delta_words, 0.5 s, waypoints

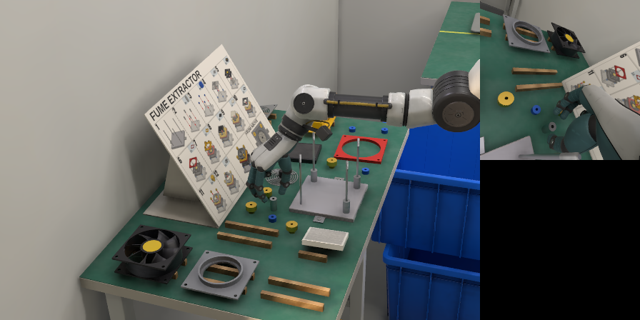R 24 846 1301, 0 100 0, -92 0 -40, 32, tips 15 23 125, 24 70 126, 7 71 126, -10 40 66, -21 39 60. Base. Camera 893, -3 50 86, 100 6 0

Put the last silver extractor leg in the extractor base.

R right 1 down 23 near 1 close 1t500500500i500500500m500500500r500500500l500500500 B500500500
